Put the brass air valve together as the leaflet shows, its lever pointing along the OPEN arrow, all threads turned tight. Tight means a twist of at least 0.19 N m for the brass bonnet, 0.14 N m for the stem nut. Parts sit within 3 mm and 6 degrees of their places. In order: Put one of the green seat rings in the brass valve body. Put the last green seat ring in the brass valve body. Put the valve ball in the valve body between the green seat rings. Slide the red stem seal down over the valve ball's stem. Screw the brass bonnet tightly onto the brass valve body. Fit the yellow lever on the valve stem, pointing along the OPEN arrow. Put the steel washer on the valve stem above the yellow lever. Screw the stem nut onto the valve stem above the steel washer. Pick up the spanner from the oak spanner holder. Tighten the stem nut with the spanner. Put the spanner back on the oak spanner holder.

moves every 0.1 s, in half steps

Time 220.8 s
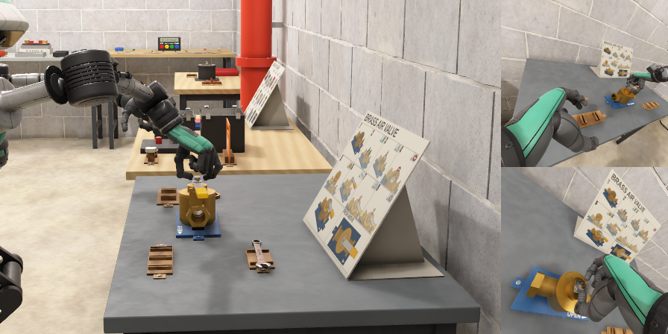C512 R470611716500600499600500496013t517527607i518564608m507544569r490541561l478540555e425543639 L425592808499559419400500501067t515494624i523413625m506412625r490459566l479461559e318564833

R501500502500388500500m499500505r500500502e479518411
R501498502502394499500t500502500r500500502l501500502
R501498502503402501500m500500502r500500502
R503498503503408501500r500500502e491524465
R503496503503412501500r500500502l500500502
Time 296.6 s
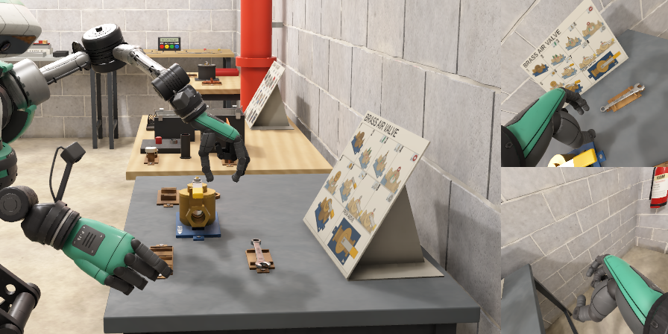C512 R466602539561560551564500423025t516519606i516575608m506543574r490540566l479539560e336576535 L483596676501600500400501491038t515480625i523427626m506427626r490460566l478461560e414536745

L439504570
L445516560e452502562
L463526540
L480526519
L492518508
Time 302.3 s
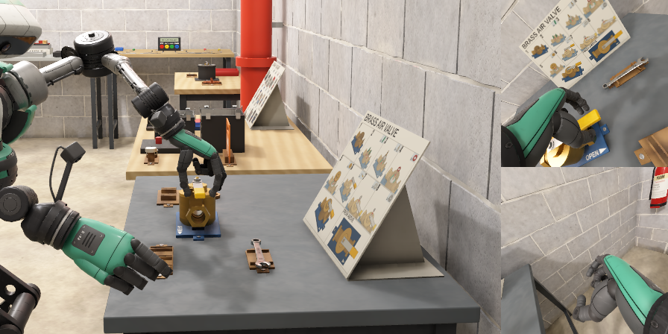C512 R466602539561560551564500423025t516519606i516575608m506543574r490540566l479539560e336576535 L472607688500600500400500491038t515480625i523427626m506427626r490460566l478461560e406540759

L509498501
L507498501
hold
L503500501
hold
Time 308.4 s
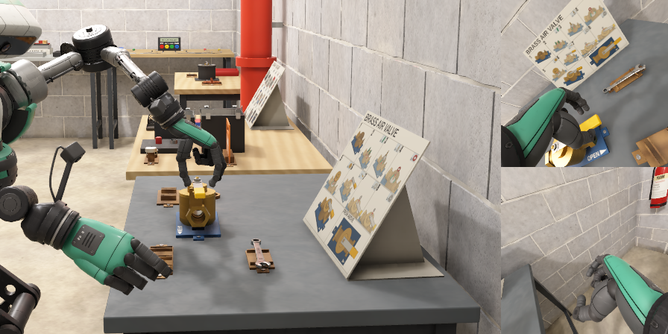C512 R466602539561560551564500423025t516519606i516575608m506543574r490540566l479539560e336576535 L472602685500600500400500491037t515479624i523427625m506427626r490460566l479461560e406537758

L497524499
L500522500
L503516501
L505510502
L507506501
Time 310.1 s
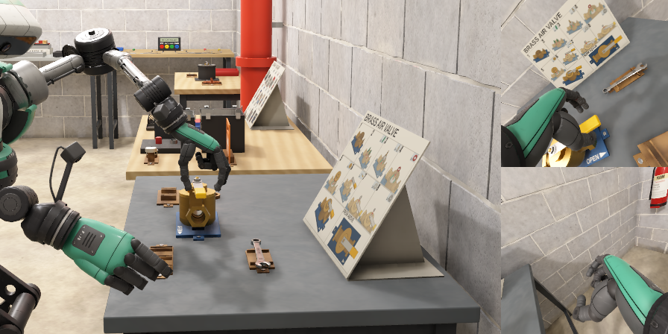C512 R466602539561560551564500423025t516519606i516575608m506543574r490540566l479539560e336576535 L474604686500600500400500491047t515484624i524422626m506422626r490460566l479461560e406538758

L482450549486496497500
L473464579477492497500
L467474597472488497500
L466474599470488496500
L468474598472490495500
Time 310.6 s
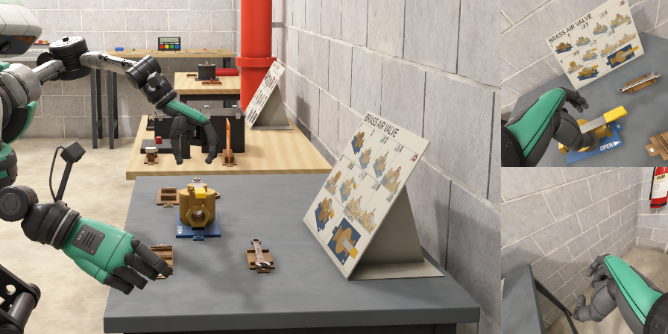C512 R466602539561560551564500423025t516519606i516575608m506543574r490540566l479539560e336576535 L467592706505598479401501483049t515485624i524421626m506421626r490460566l479461560e384546777

L469476596472490495500
L467478597472490495500
L468482598473490494500
L467488601473490494500
L467490601473490494500
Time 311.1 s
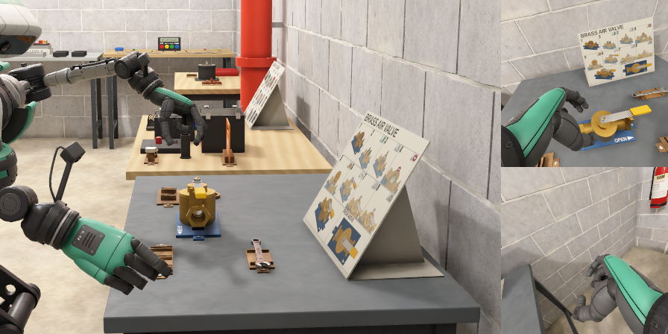C512 R466602539561560551564500423025t516519606i516575608m506543574r490540566l479539560e336576535 L460586731513588455404501474049t515485624i524421626m506421626r490460566l479461560e355563785

L468494598475490493500e417560490
L468498598478490494500e431560486
L468502598478490494500e440554482
L466508599478490494500e446548480
L466508599479492492500
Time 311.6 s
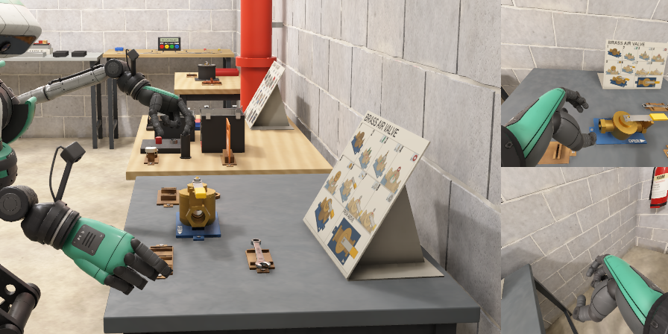C512 R466602539561560551564500423025t516519606i516575608m506543574r490540566l479539560e336576535 L451585758524575439406501465049t515485624i524421626m506421626r490460566l479461560e336578781

L467510597479492492500
L471514589480492493500
L475520574482492494500e483528486
L484528548487494495500
L491530525491496495500
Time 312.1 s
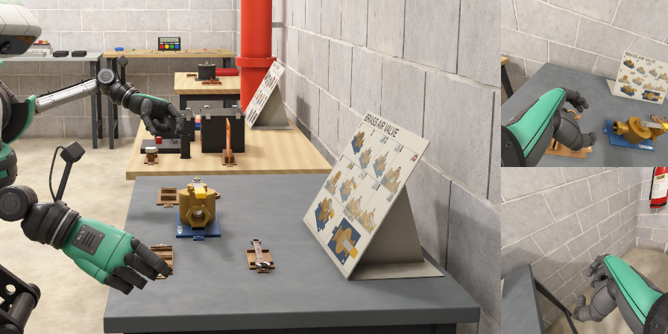C512 R466602539561560551564500423025t516519606i516575608m506543574r490540566l479539560e336576535 L445589778533562428409500459049t515485624i524421626m506421626r490460566l479461560e330585777

L496520511
hold
hold
hold
hold
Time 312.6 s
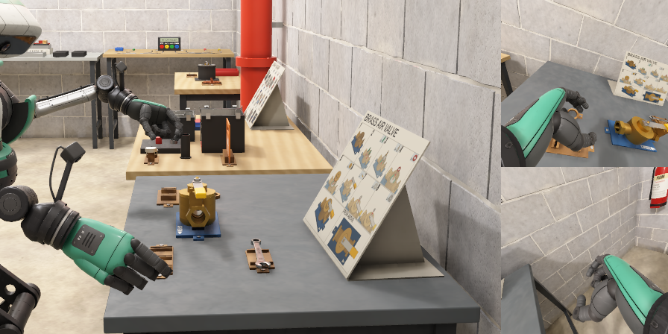C512 R466602539561560551564500423025t516519606i516575608m506543574r490540566l479539560e336576535 L444592780534560428409500458049t515485624i524421626m506421626r490460566l479461560e329587776

hold
hold
hold
hold
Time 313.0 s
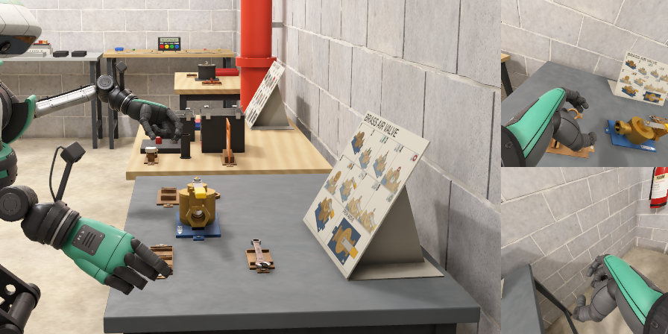C512 R466602539561560551564500423025t516519606i516575608m506543574r490540566l479539560e336576535 L444592780534560428409500458049t515485624i524421626m506421626r490460566l479461560e329586776

hold
hold
hold
hold
hold
hold
hold
L500500500
done
